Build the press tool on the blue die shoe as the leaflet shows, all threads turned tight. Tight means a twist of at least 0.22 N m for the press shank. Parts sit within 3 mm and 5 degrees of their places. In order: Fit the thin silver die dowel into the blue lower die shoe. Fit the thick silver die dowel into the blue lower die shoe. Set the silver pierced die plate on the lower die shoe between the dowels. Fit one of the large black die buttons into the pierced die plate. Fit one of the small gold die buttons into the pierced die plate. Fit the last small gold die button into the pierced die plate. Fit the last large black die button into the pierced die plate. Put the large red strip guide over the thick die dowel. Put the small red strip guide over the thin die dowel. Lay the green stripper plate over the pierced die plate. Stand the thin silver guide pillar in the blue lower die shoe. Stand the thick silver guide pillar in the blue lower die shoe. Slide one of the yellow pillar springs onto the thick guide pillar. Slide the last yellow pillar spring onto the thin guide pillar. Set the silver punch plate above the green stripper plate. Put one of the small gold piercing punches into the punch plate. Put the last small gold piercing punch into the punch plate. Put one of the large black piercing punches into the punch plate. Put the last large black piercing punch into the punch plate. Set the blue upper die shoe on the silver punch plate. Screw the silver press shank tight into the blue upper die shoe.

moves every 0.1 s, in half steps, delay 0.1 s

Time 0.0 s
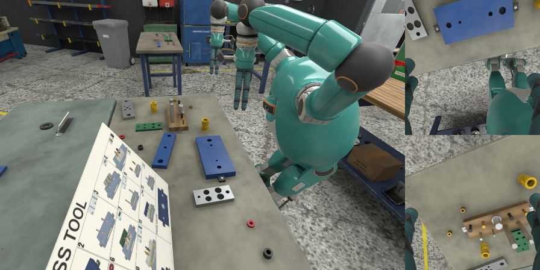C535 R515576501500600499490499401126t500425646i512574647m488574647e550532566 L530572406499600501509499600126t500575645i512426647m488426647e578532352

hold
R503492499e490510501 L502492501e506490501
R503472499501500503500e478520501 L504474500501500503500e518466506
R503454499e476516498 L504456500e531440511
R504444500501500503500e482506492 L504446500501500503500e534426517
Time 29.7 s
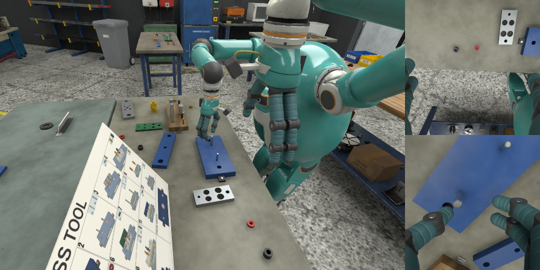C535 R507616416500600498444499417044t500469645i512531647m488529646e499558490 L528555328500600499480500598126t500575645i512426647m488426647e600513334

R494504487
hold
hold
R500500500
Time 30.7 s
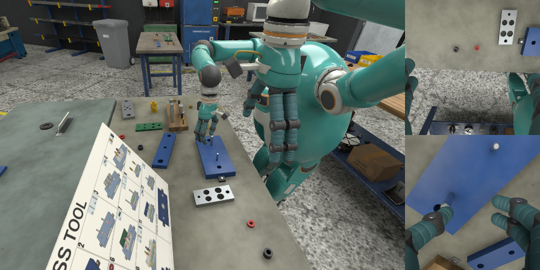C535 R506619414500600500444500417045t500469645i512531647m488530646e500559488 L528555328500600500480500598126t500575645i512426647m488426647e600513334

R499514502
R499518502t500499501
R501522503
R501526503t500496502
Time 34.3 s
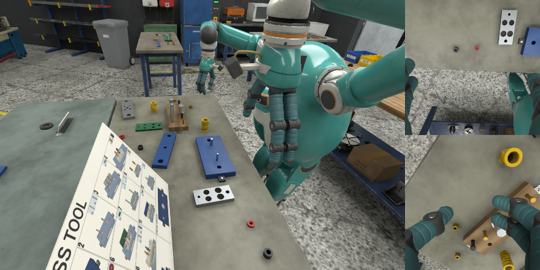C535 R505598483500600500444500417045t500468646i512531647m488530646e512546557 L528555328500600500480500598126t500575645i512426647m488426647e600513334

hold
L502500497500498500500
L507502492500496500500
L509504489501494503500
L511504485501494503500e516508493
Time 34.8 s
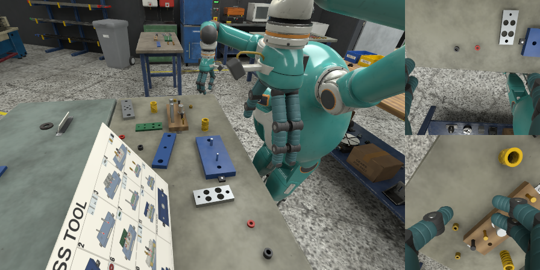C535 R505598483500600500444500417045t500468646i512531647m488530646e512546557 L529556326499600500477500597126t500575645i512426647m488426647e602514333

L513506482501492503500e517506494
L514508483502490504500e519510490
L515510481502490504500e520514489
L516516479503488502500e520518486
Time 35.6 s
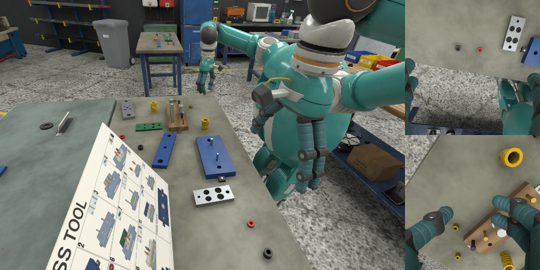C535 R505598483500600500444500417045t500468646i512531647m488530646e512546557 L535562319494600505462493592126t500575645i512426647m488426647e610522327

L503536495508490502500e508534482
L498538499508492502500e505536480
L493538505508494502500e499536481
L488542514509496501500e492538482
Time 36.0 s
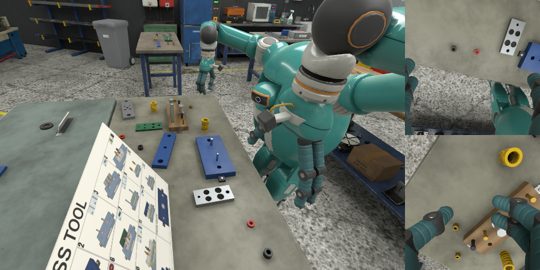C535 R505598483499600500444500417045t500468646i512531647m488530646e512546557 L534570319492599511457487589126t500575645i512426647m488426647e611530323

L481544521508498498500
L478536526506500497500
L474538533506502497500e476532486
L471534539505504499500e471524490
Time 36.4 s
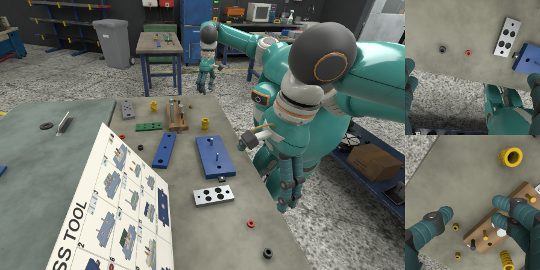C535 R505598483500600500444500417045t500468646i512531647m488530646e511546557 L529579325494599516457483589126t500575645i512426647m488426647e606538319

L467528546503506499500e463520492
L465528549501506498500e459516495
L467520550499508497500e457510498
L468518551498508496500e455508502
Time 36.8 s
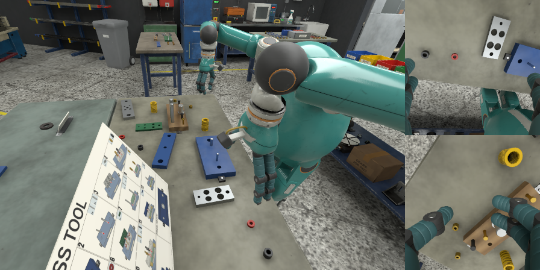C535 R505598483500600500444500417045t500468646i512531647m488530646e511546557 L522584336496598517461483591126t500575645i512426647m488426647e598541318

L471514550497508498500e455504502
L474508550496510500500e460496505
L476508546494510499500e459496507
L479504544492508498500e460490509
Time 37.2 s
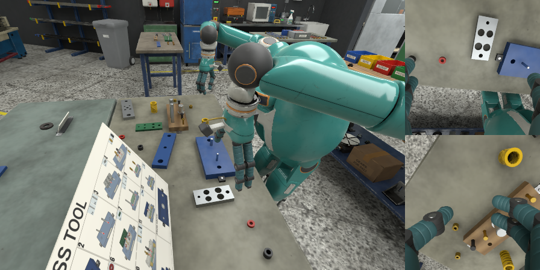C535 R505598483500600500444500417045t500468646i512531647m488530646e511546557 L516587347499599513468487594126t500575645i512426647m488426647e588541319

L481502540491508499500e466484511
L484498535491508499500e471484511
L488500532491506499500e468488512
L488498528493506500500e479488509
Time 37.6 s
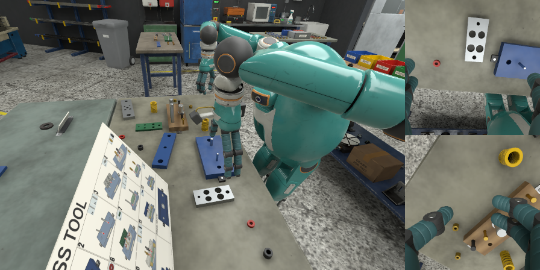C535 R505598483500600500444500417045t500468646i512531647m488530646e512546557 L512587355500600506473494596126t500575645i512426647m488426647e581538321

L491500523493504500500e481486510
L494496518495504501500e486488508
L496496514496504500500e487492506
L497498510496502500500e490492506
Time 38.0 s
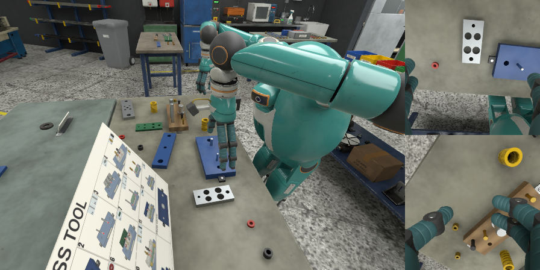C535 R505598483500600500444500417045t500468646i512531647m488530646e511546557 L511586359500600501476499597126t500575645i512426647m488426647e577536323

L497500505e495492504
hold
hold
L500504500t500498500i500502500m500502500
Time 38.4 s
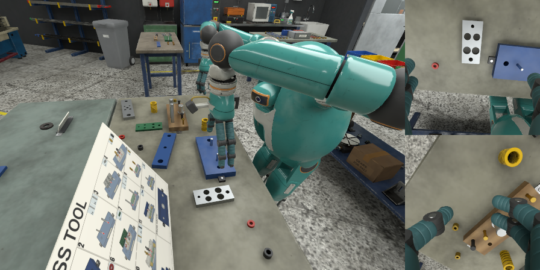C535 R505598483500600500444500417045t500468646i512531647m488530646e511546557 L510586359500600500476500597126t500575645i512426647m488426647e577535323

L500512500t500490500i500510500m500510500
L500542500t500488500i500512500m500512500
L500572500t500489500i500511500m500511500
L500596500t500492500i500511500m500511500
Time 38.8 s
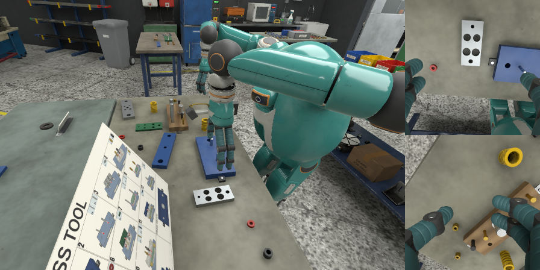C535 R505598483500600500444500417045t500468646i512531647m488530646e511546557 L510595359500600500476500597108t500563646i512438647m488438647e576538323

L500606500t500494500i500511500m500511500
L500606500t500495500i500511500m500511500
L500600500t500494500i500504500m500504500
L500578500t500493500i500504500m500504500
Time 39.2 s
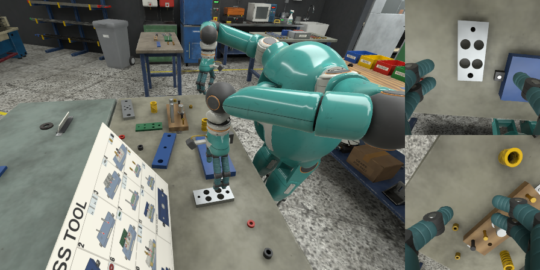C535 R505598483500600500444500417045t500468646i512531647m488530646e511546557 L510618359500600500477500597089t500556646i512450647m488450647e574545321

L500552500t500498500i500501500m500501500e493512500
L500526500t500494501i500510500m500510500
Lt500500499i500502500m500502500
Lt500496500i500503500m500503500
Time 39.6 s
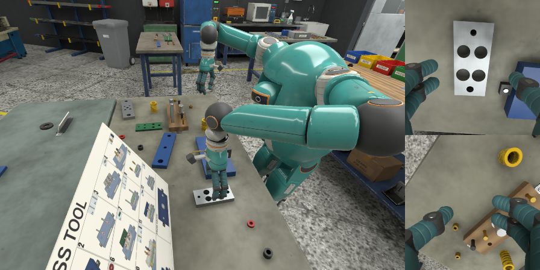C535 R505598483500600500444500417045t500468646i512531647m488530646e512546557 L511625359500600500477500597079t500551646i512455647m488455647e573547321

Lt500498499i500497500m500497500
hold
hold
L503516499t500497500i500504500m500504500
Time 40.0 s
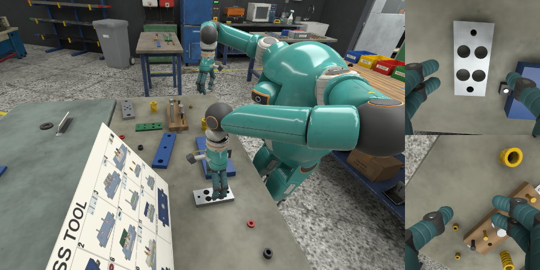C535 R505598483500600500444500417045t500468646i512531647m488530646e512546557 L511625359500600500477500597079t500549645i512453647m488453647e573547321

L504532500t500495500
L504540500500502500500
L503538499
L503536499t500489499i500509499m500509499
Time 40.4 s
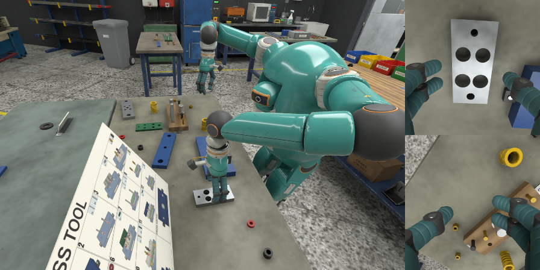C535 R505598483500600500444500417045t500468646i512531647m488530646e512546557 L511632359500600500478500597070t500544645i512457647m488457647e572550321

L503530499t500497500i500502500m500502500
L500522500t500488499i500510499m500510499
L498514499t500496500i500506500m500506500
Lt500495500i500510500m500510500
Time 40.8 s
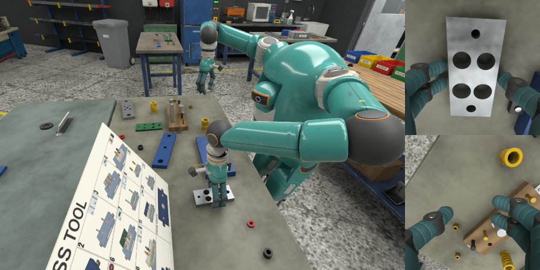C535 R505598483500600500444500417045t500468646i512531647m488530646e512546557 L511637360500600500478500597054t500536645i512465646m488465646e571553321

L501502498t500493499i500504499m500504499
Lt500482496i500511498m500511498
Lt500471491i500518495m500518495
Li500518496m500518496
Lt500471491i500521495m500521495
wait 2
L501482503500498500500
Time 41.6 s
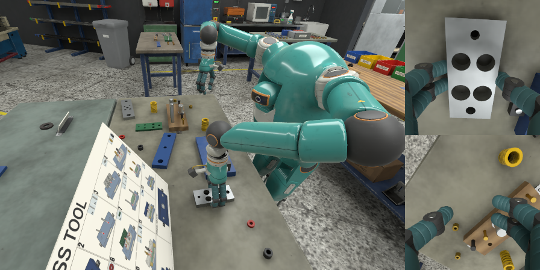C535 R505598483500600500444500417045t500468646i512531647m488530646e512546557 L512638359500600500478500597050t500534645i512467646m488467646e572553321

L503462506500492500500
L504446521500480500500
L512440535500466500500
L517448547500456500500
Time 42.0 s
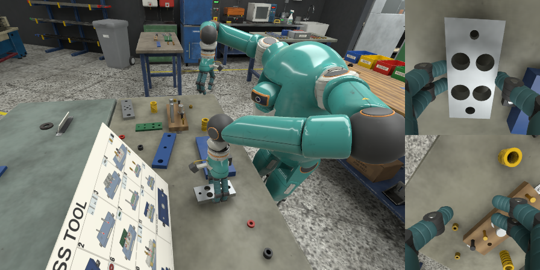C535 R505598483500600500444500417045t500468646i512531647m488530646e512546557 L513630362500600500467500594050t500533645i512466646m488466646e573549321

L518456552498448499500
L521466556499444497500e482482511
L521468556500442500500e482482511
L521470556500442500500e480486511
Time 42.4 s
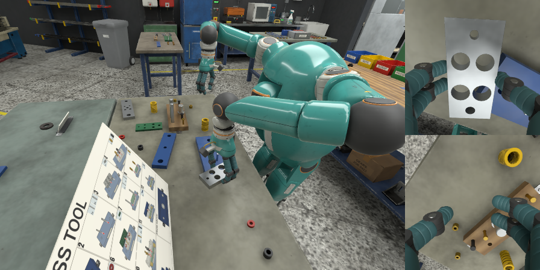C535 R505598483500600500444500417045t500468646i512531647m488530646e511546557 L517622374500600500433500575050t500533645i512466646m488466646e570545323

L523474557501440498500e476490514
L521478556500440500500e476492514
L523486557500440500500e467496520
L523494557501440498500e465496521
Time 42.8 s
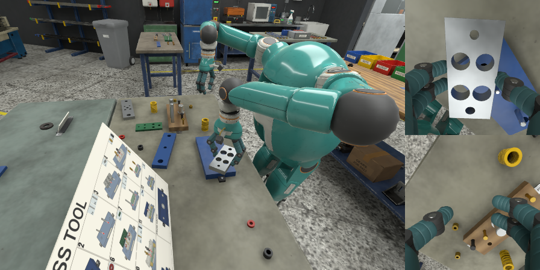C535 R505598483500600500444500417045t500468646i512531647m488530646e512546557 L521617384500600500410500543050t500533645i512466646m488466646e566544325

L523496557499440497500e461496524
L519496555500442500500e462498526
L519502550500448500500e463502525
L514510536500462500500e471504518
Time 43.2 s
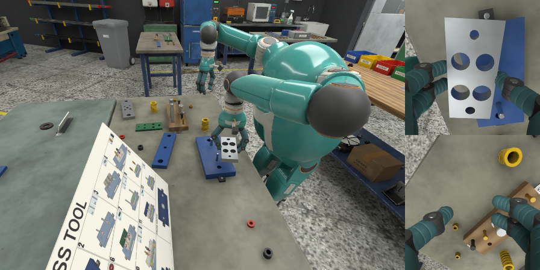C535 R505598483500600500444500417045t500468646i512531647m488530646e511546557 L526617398500600500400500496050t500533645i512466646m488466646e555544331

L508514518500478500500e483506513
L505508507500490500500
hold
L502498501
